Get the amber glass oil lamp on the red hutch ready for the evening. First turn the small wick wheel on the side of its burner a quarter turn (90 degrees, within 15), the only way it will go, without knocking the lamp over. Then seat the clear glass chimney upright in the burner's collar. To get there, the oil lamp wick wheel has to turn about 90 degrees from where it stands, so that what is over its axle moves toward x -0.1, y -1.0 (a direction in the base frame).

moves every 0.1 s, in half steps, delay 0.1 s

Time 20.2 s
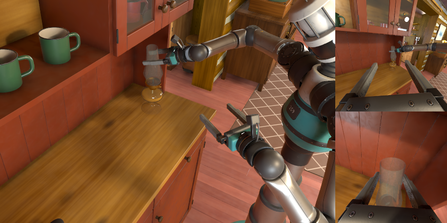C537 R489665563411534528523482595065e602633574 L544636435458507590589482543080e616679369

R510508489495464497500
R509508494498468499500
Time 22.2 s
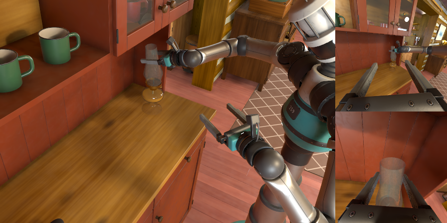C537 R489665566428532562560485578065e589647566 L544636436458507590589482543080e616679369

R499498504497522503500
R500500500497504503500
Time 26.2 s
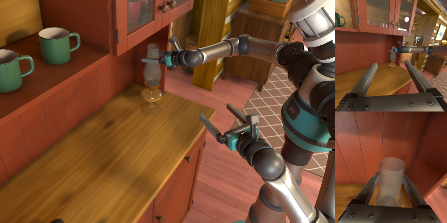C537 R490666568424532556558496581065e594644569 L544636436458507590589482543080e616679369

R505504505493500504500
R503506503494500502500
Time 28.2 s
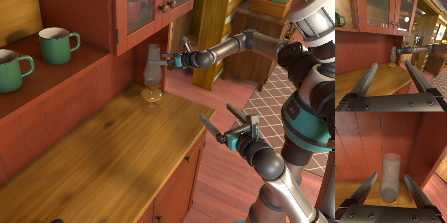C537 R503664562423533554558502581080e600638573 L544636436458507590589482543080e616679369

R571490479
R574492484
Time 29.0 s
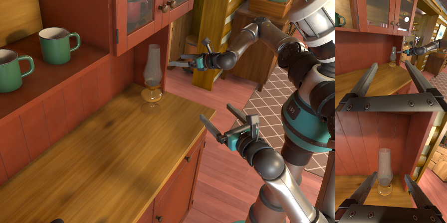C537 R520662558423533554558502581080e608627576 L544636436458507590589482543080e616679369

hold
hold
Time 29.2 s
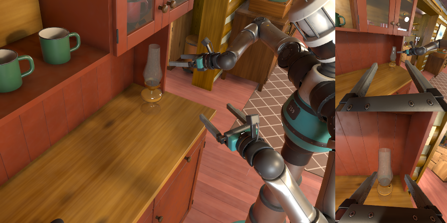C537 R520662558423533554558502581080e608627576 L544636436458507590589482543080e616679369

hold
hold
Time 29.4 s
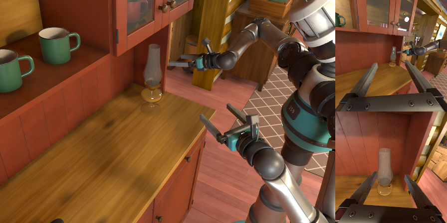C537 R520662558423533554558502581080e608627576 L544636436458507590589482543080e616679369

hold
hold
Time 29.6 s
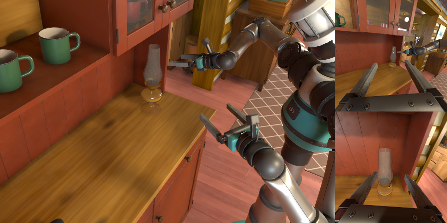C537 R520662558423533554558502581080e608627576 L544636436458507590589482543080e616679369

hold
hold
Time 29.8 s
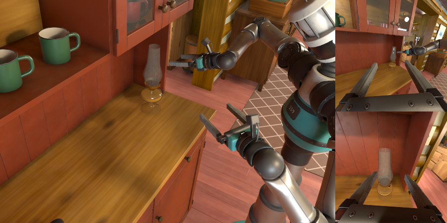C537 R520662558423533554558502581080e608627576 L544636436458507590589482543080e616679369

done
